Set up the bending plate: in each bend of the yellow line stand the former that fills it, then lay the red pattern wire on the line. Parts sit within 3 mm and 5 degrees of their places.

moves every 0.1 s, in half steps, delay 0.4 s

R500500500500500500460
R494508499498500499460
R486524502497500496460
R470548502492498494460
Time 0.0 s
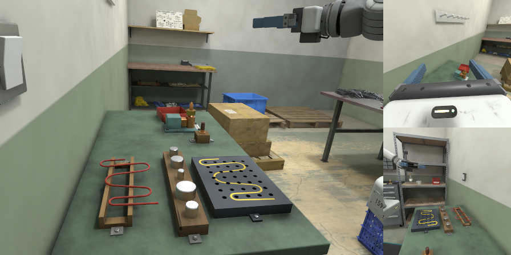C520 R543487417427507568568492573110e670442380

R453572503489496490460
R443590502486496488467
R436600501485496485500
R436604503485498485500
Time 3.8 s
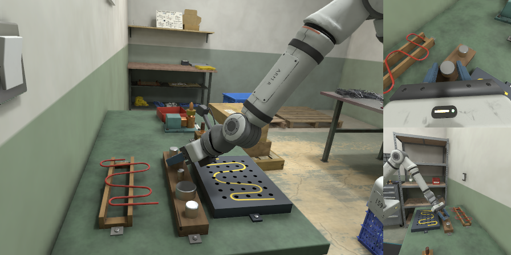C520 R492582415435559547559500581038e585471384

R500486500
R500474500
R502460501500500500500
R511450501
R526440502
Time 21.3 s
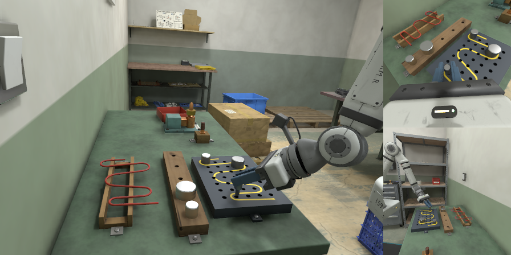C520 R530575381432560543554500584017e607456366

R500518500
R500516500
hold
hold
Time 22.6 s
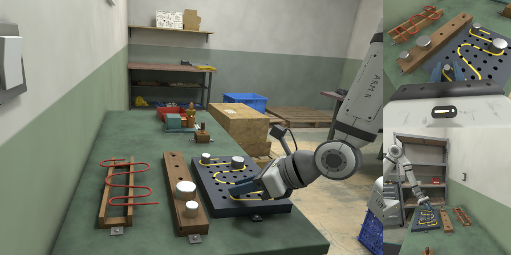C520 R530582381432560543554500584027e601459365

R456452468498508499517
R432474453498514499500
R417494443501518498500
R412502439499518497500
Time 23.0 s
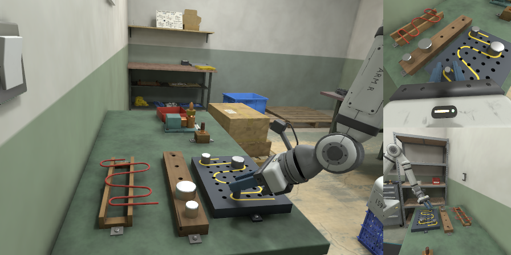C520 R529577381433560544554500584027e605457366

R424504447498516499500
R441510458498512499500
R462514473500508500500
R479518484
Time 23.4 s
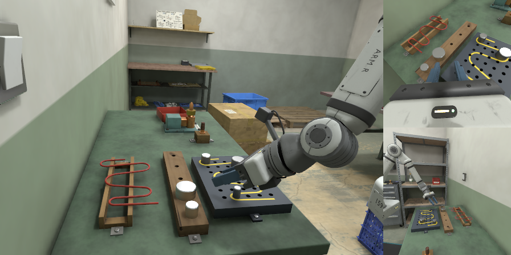C520 R515571371438561550562499578044e601461359

R491516495
R496512498
R500506500
hold
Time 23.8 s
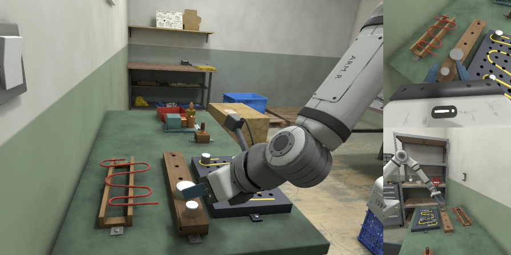C520 R504573364443562554568499573044e595466355

hold
R500500500
hold
hold
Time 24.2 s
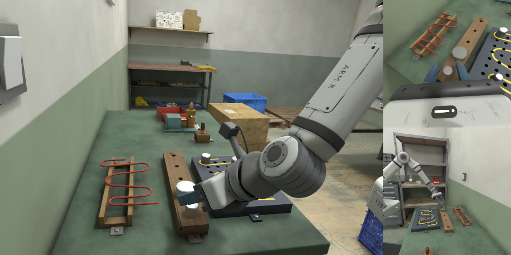C520 R503576363443561554568499573044e593469354

hold
R499510502
R499520502
R497526501
R500522500500500500492
R500516500
R500510500
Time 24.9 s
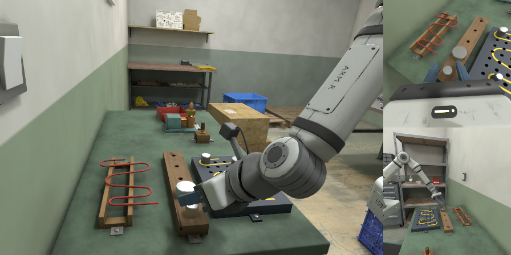C520 R503576363442561554568500573044e593469354

R500506500
hold
hold
R500500500500500500464
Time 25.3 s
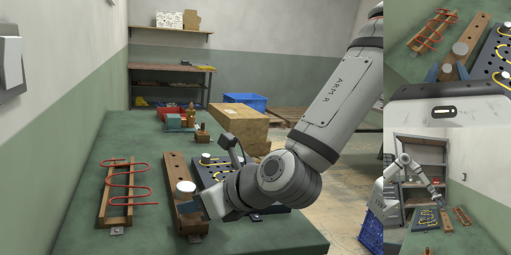C520 R503581363443561554568500573043e590471353

hold
hold
hold
R500498500
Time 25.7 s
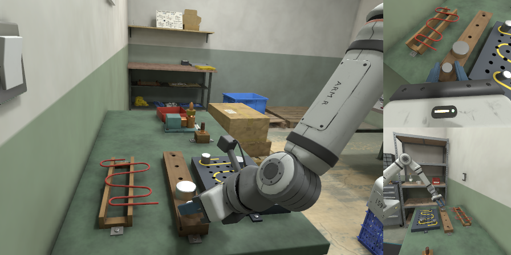C520 R503582363442561554568500573036e590472353

R500490500
R500480500
R502468501
R504458502
R512446506
